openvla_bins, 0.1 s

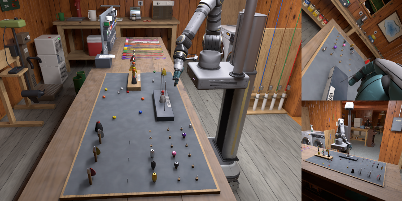R 122 -84 1040, -16 94 29, -24 25 -94, 25, tips 13 13 105, 13 65 105, 5 36 62. Base. Camera 535, 0 -89 -46

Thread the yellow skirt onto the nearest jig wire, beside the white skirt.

127 122 136 126 130 126 79 128 128 128 128 128 128 128 128 128 128 128 128
